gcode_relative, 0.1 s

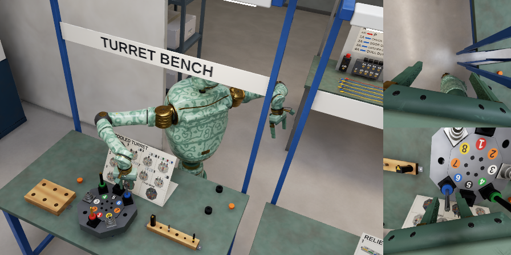R 237 -538 211, 0 0 -100, -52 -85 0, 38. L 338 367 330, 31 11 -94, 30 -95 -1, 110. Base. Camera 1318 -885 1511, -65 43 -63, 50 86 7

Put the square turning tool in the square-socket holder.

T1 G91 G1 X2.2 Y2.5 Z17.6 A0.0 B-0.1 C-0.5 S38.3
